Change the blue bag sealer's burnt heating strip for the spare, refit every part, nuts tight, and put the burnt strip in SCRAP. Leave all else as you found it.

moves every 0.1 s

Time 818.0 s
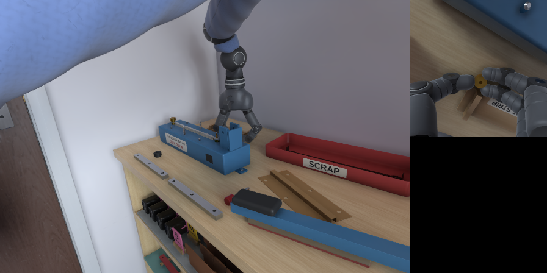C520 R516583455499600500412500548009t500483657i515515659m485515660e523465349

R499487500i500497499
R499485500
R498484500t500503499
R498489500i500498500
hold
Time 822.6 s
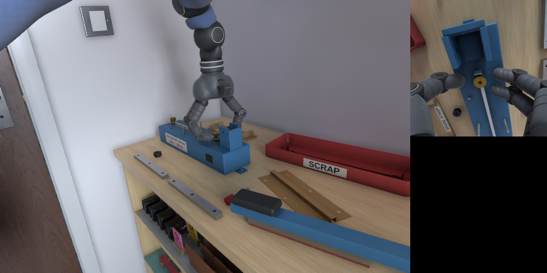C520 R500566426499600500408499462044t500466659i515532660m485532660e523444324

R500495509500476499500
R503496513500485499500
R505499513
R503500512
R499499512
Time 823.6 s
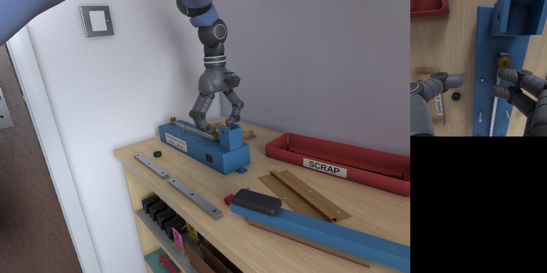C520 R503564438500600499419499442045t500466659i515535660m485532660e518443335

R470501505501499500500i500490498e496499508
R482498476i500500501e505496481
R508497451i500505502e516497454
R517498471
R510499507
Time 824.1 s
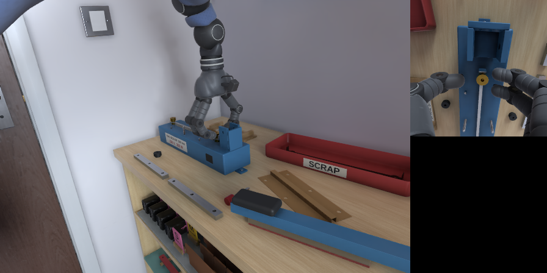C520 R501564427500600501419500441043t500466659i515531660m485532660e522441325

R500500523
R496500518
R501500512i500494499
R507499510i500493498
R510499510i500490498
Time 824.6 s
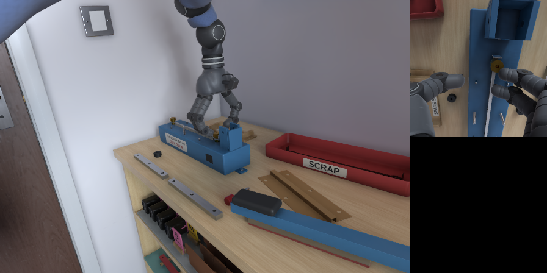C520 R501564436499600500419499441049t500466659i515542662m485532660e519443333

R508500510i500487497
R489500510i500484496
R470500505i500489497
R483498477i500499500e504496482
R509498451i500504502e514495455
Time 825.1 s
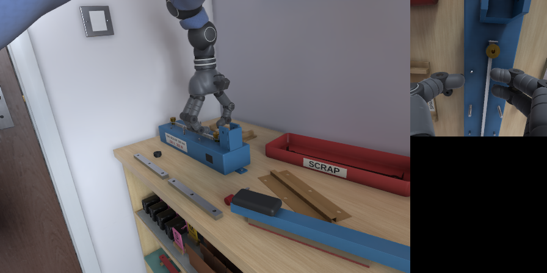C520 R497565435500600500419500441041t500466659i515527658m485532660e518442333

R517498470i500506502
R510499507
R501501523
R497500518
R501499512i500494499
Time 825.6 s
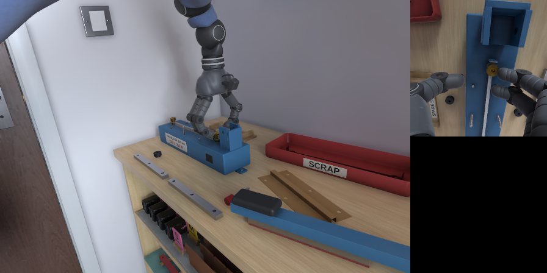C520 R501565433499600500419499441047t500466659i515539661m485532660e520442331

R506499510i500492499
R510499510i500490498
R509500510i500487497
R489500510i500484496
R470500505i500489498
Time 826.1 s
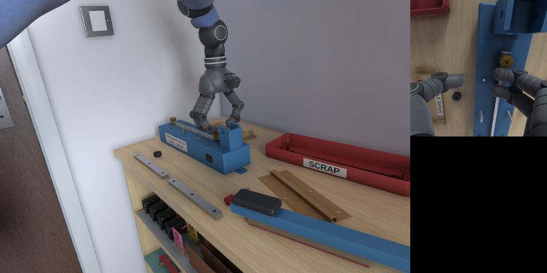C520 R501565439499600500419499442043t500466659i515530659m485532660e518443336

R483498477i500499500e504496483
R509498452i500504501e514496456
R517498470i500506502
R510499506i500504501
R501500523
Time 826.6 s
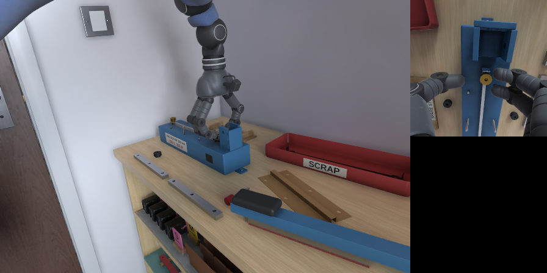C520 R502565429499600501419500441044t500466659i515532660m485532660e521442327

R496500518
R500499512i500494499
R506499509i500493499
R506499506i500491499
Ri500487498
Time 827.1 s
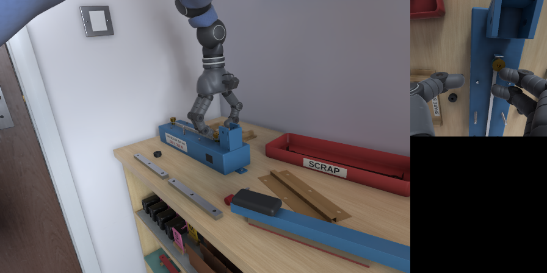C520 R502565436499600500419499442049t500466659i515542662m485532660e519443333

Ri500485497
Ri500484496
Ri500484496
Ri500485496
Ri500488497
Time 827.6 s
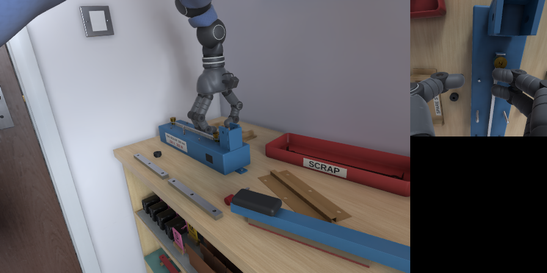C520 R502564437500600500418499442041t500466659i515528658m485532660e519443333

Ri500495499
Ri500500501
Ri500503502
R500500500i500506503
R504500504i500508504
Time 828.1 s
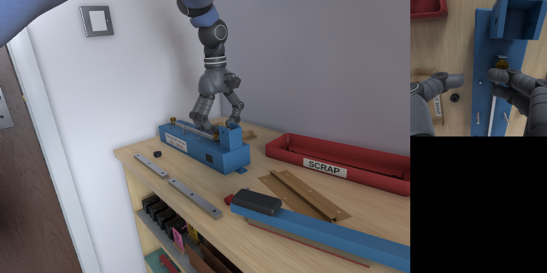C520 R503564437499600500419499441040t500466659i515524657m485532660e519443333

R503500508i500509504
R483501510i500508503
R468500504i500507502e495498509
R486498474i500503500e505495479
R511497452i500500499
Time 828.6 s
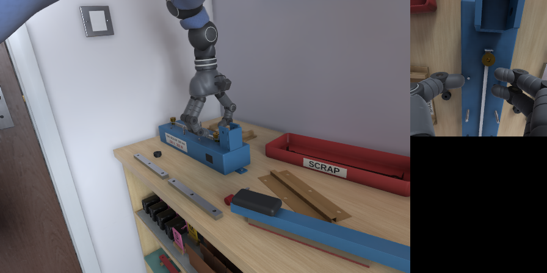C520 R498565432501600500419500441045t500466659i515534661m485532660e518442333

R517498473i500499499
R509500508
R500500523
R497499517i500499500
R501498512i500493499
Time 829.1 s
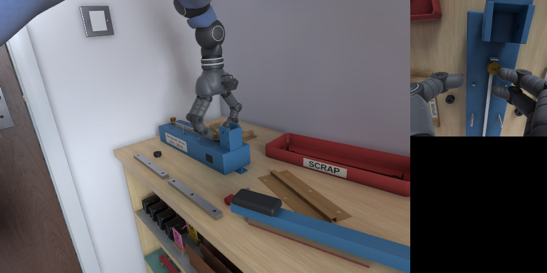C520 R501565434500600500419499441047t500466659i515539661m485532660e520443331

R507499510i500492499
R511499510i500490498
R507500510i500487497
R487500510i500484496e495499512
R470500503i500490498
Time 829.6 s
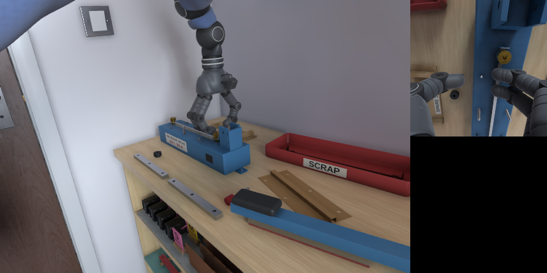C520 R499565440499600500419499441042t500466659i515528659m485532660e518443336

R486497473i500500501
R510498451i500505501
R517498473i500506501e509501475
R510499509
R500500523
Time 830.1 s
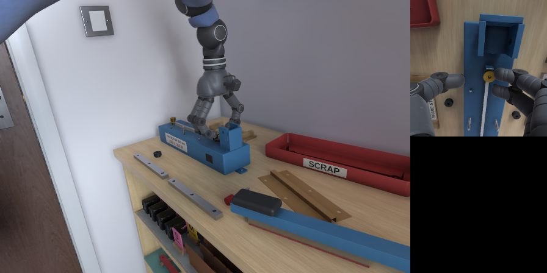C520 R502565431499600500419500441046t500466659i515536660m485532660e521442328

R497500517
R501500512i500494500
R507499510i500493500
R511499510i500491499
R507500510i500487498
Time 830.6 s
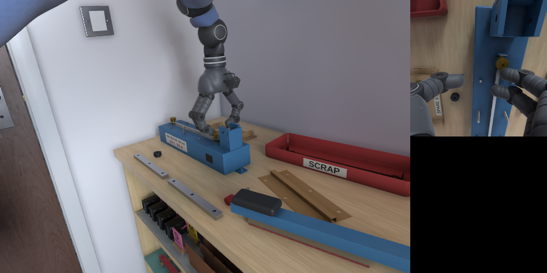C520 R503564438499600500419499442048t500466659i515541662m485532660e519443334

R487501510i500484496
R471501503i500489497
R486498473i500499500e506496479
R510497452i500504501e514495455
R516498474
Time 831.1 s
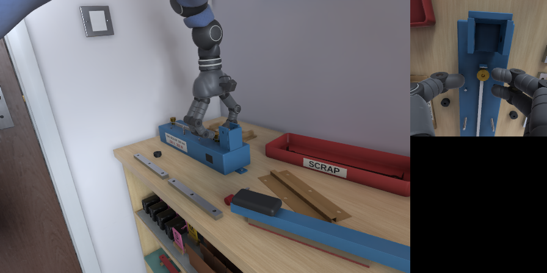C520 R501565427500600501419500441043t500466659i515530660m485532660e521442326

R509500509i500504501
R501501523
R497499517
R501499512i500494499
R507499510i500492499
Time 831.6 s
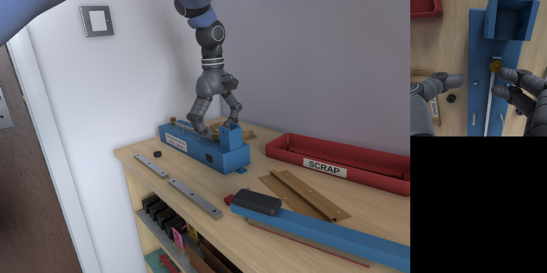C520 R501565435499600500419499441048t500466659i515541661m485532660e520443332

R510499510i500490498
R507500510i500486497
R487500510i500484496
R471500503i500490498
R486498473i500501500e506496479
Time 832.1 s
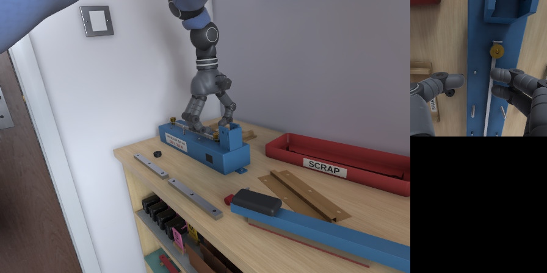C520 R496565438500600500419500441041t500466659i515527659m485532660e518444337

R510498452i500505501e514495455
R516497474
R509499509
R500501522
R497500517
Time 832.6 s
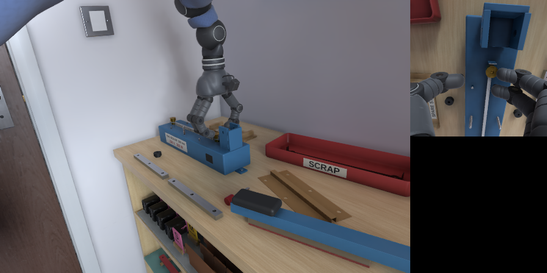C520 R501565433499600500419499441047t500466659i515538660m485532660e521443330

R501499512i500495500
R506499509i500493500
R505500506i500491499
Ri500487498
Ri500485497
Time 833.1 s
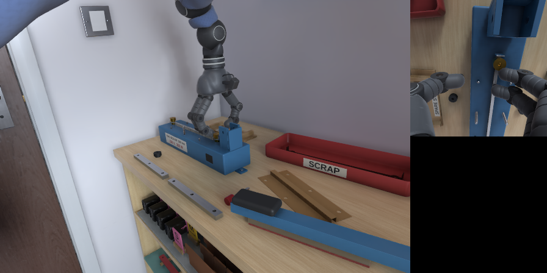C520 R501565436499600500419499442048t500466659i515540662m485532660e519444333

Ri500484497
Ri500484496
R503500499i500483496
Ri500483495
hold
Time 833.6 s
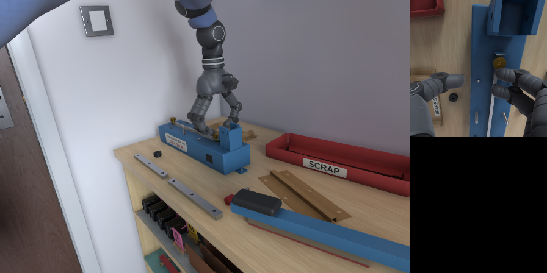C520 R501565437499600500418499442045t500466659i515534661m485532660e519444333

Ri500484495
Ri500488496
Ri500495499
R501499501i500501501
R505499505i500505503
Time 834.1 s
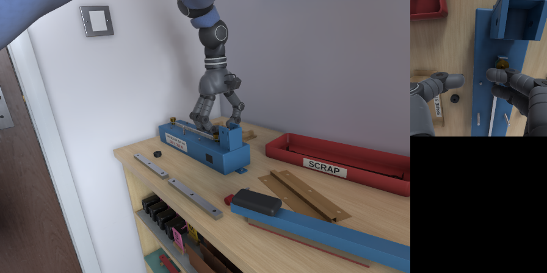C520 R503565437500600500419499441038t500466659i515521656m485532660e519444333

R499499509i500507503
R477499511i500509503
R470499499i500508502
R492498466e509496472
R514498453e514496456
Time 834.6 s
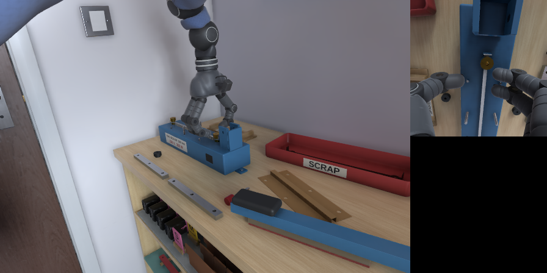C520 R499565430500600500419500441043t500466659i515531660m485532660e520443331

R516498481i500502500
R507500513
R498500522
R497499516i500498500
R502499512i500493499
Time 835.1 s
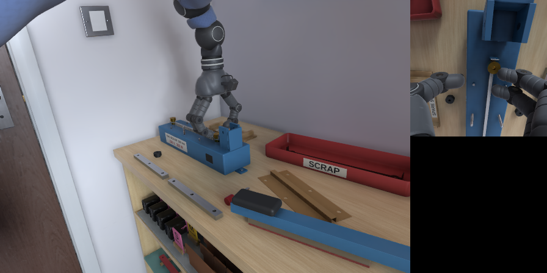C520 R501565434500600500419499441047t500466659i515539661m485532660e520443331

R506499508i500492499
R505499504i500490499
Ri500486498
Ri500484497
Ri500482496
